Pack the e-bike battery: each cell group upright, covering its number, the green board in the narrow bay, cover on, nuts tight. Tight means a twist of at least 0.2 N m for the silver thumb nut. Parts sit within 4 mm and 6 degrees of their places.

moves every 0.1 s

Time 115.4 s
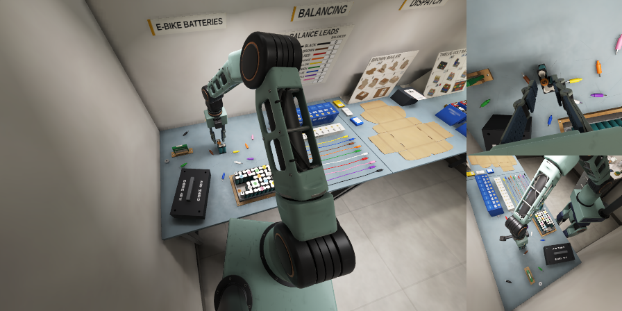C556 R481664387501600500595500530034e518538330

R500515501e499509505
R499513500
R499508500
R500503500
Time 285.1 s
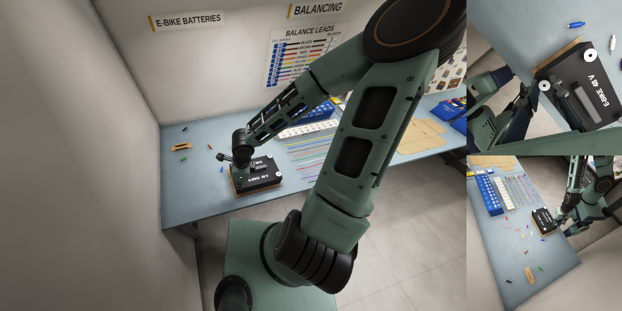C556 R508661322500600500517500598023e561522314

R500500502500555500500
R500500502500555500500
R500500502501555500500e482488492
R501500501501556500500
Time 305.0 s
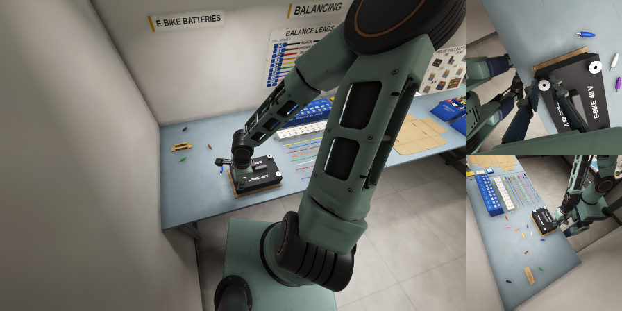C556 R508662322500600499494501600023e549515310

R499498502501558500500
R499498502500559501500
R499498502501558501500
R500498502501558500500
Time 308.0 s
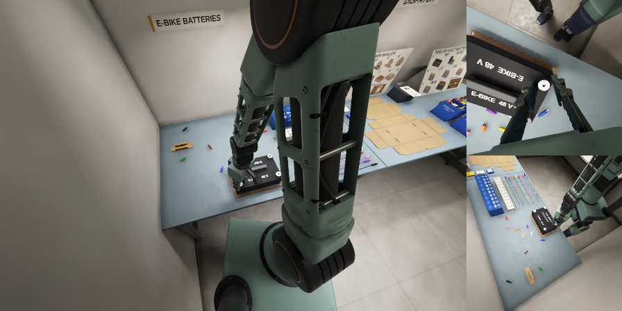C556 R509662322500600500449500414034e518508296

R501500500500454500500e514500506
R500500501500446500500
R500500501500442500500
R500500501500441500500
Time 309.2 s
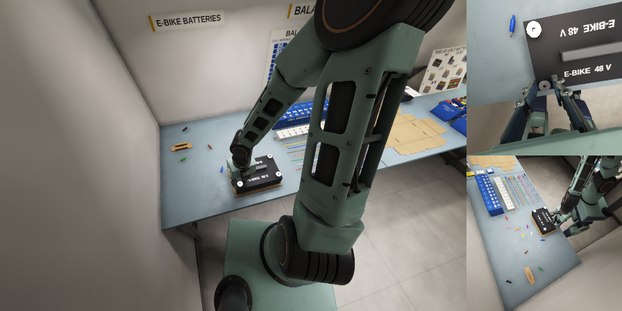C556 R508662322500600500589500546034e537511305

R500500499500442500500
R499500499500442500500e521508510
R499501499500441499500
R500501500500442500500
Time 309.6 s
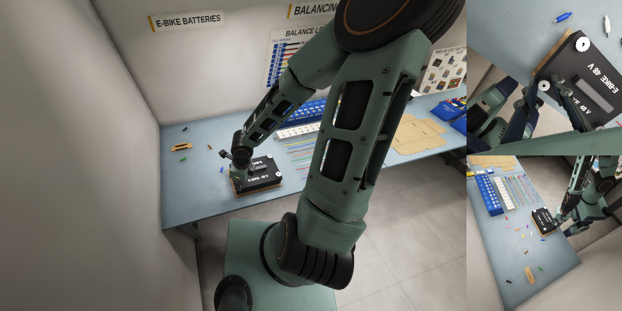C556 R508662322500600500532500595034e546514309

R500500499500442500500e522510508
R500500499500442500500
R500500499500441499500
R500500499500441499500
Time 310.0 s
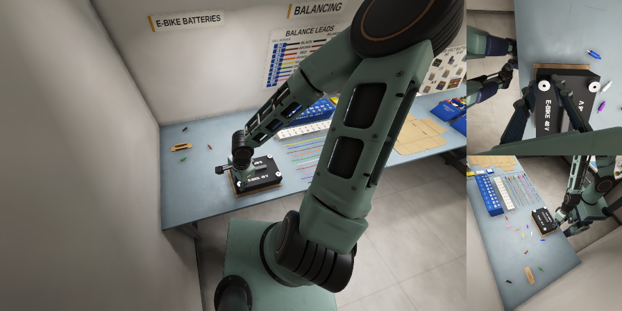C556 R508662321500600500437500578034e554518312

R501500499500442500500e520512506
R501500500500443500500
R501500500500451500500
R500500500500460500481e512509504
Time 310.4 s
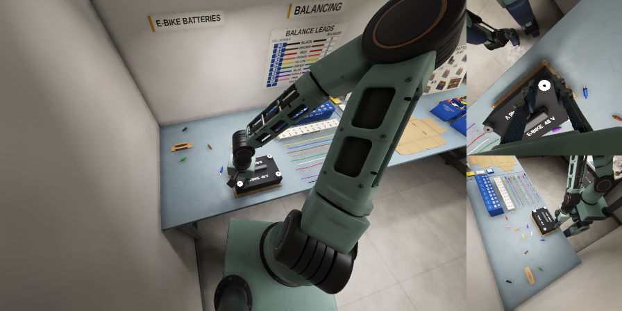C556 R508662321500600500401500510034e562523315

R500500500500477500500
hold
hold
hold
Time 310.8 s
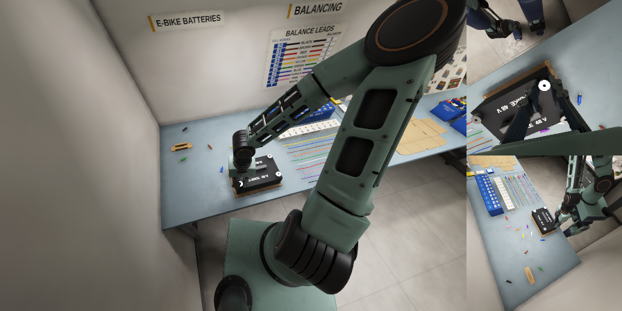C556 R508662321500600500400500497023e564524315

hold
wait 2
R500500500500516500500
R499500500500533500500
R499500500500546500500
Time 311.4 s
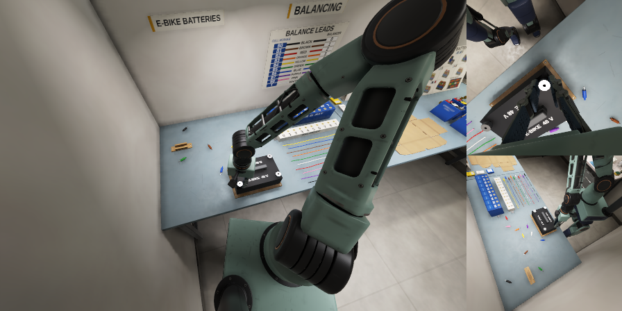C556 R508662321500600500402500521023e561523315

R499500500500555500500e485490495
R499500500500558500500
R499500501500558500500
R499500501500559500500
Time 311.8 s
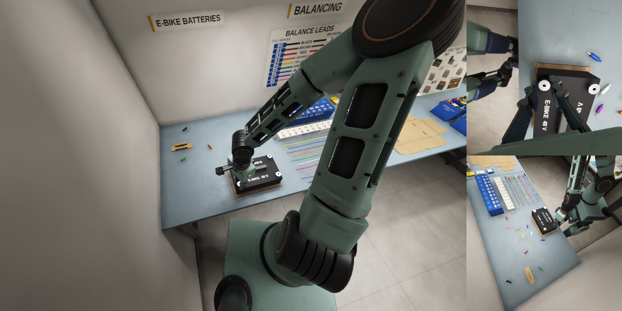C556 R508662321500600500451500587023e554518312

R500500501500559500500e482490492
R500500501500558500500
R500500501501558500500
R500499501501559500500e481491492
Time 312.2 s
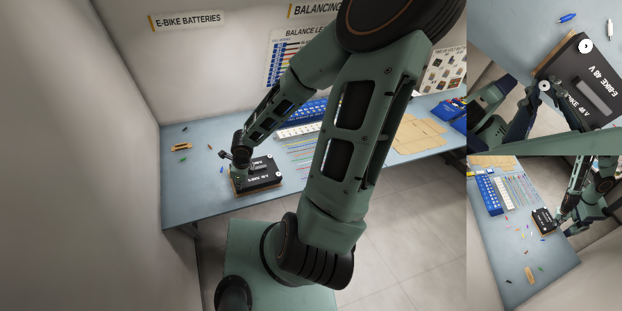C556 R508662322500600500537500593022e545514309

R500499501500558500500
R501499501500559500500
R501499501501559500500
R501499501501559500500
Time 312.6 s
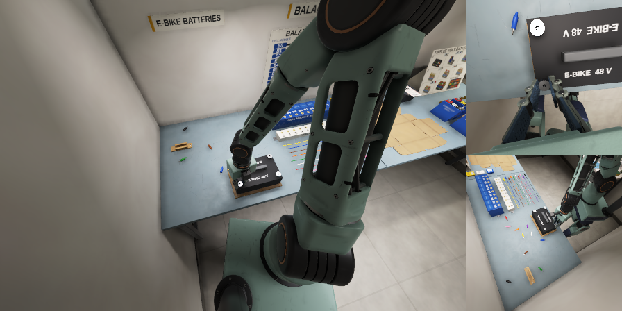C556 R508662322500600499591500541022e538511305

R501499501500559500500
R501499500500558500500
R501499500501558500500
R501499500501558500500
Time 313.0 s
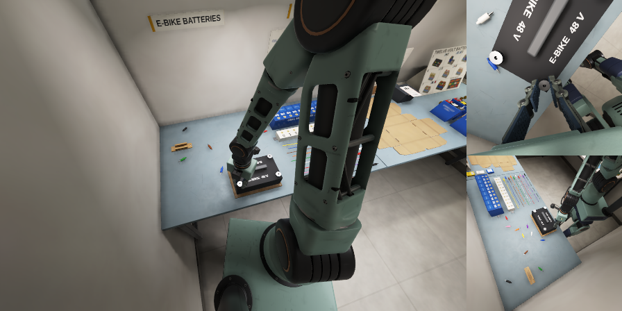C556 R509662322500600499589500454022e530509302

R500499500500558500500e487498493
R500499499500558500500
R500499499500559500500
R500499499500559500500
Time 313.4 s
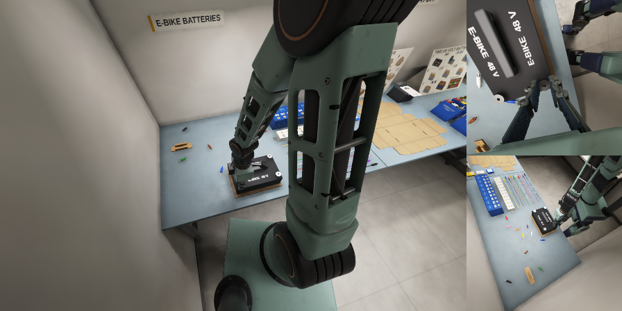C556 R509662322500600500511500401022e523508299

R500500500500500500500
hold
hold
hold
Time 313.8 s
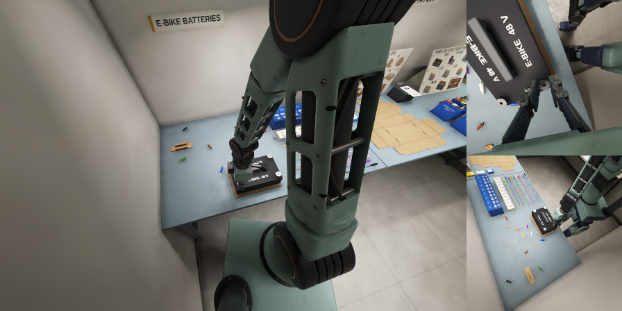C556 R509662322500600500510500401022e523508299

hold
R501500500500499500513
hold
R500500500
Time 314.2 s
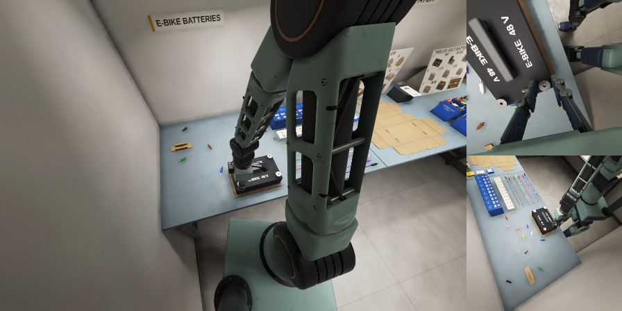C556 R509662322500600500511500401035e523508299

R499500500500500500500
hold
hold
R500494500
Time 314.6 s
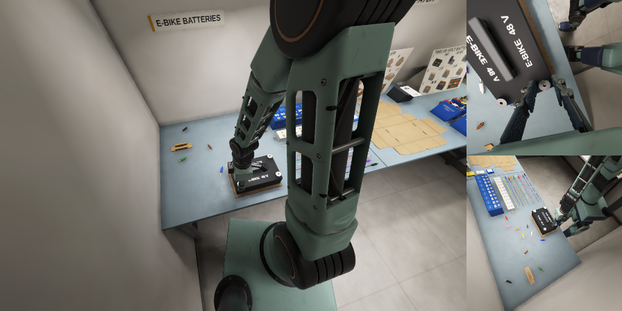C556 R509662322500600500511500401035e523508299

R500486500
R500478501
R498472505500500500535
R494469513
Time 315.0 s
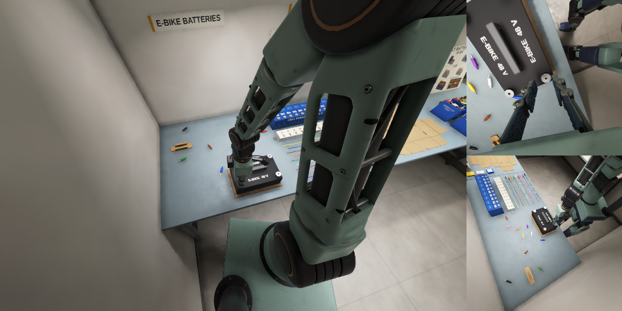C556 R508651324500600500511500401038e528504290

R492469519
R491472521
R492475519
R494482513
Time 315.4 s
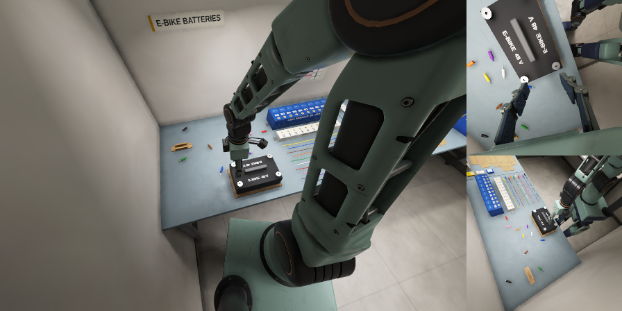C556 R505641331500600500511500401070e530501284

R497489508
R498496504
hold
R500500500
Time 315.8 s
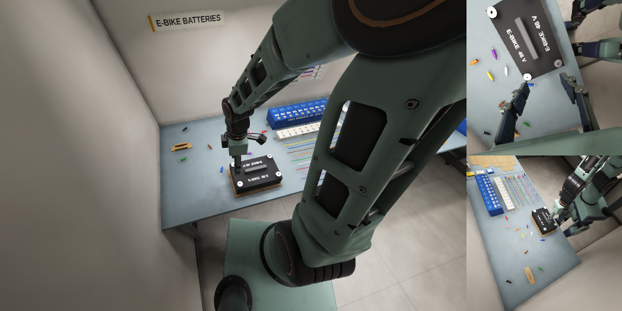C556 R504638333500600500511500401070e530501283

hold
hold
hold
hold
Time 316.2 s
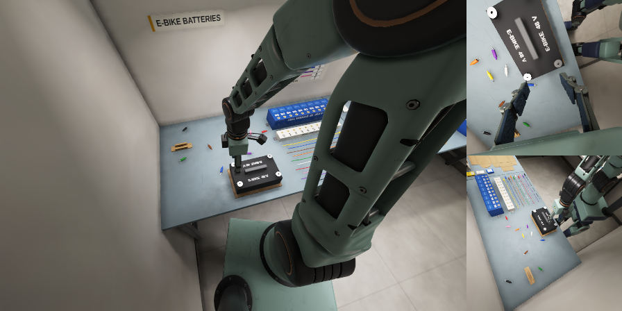C556 R504638333500600500511500401070e530501283

hold
hold
hold
hold
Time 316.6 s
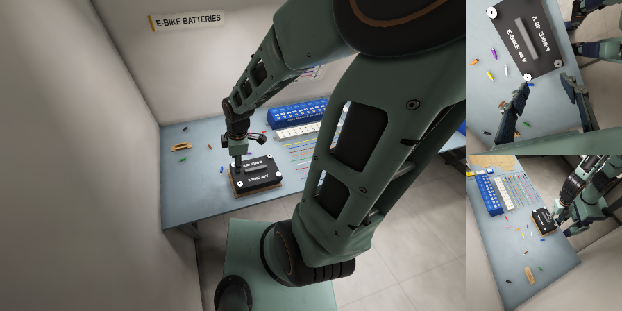C556 R504638333500600500511500401070e530501283

done
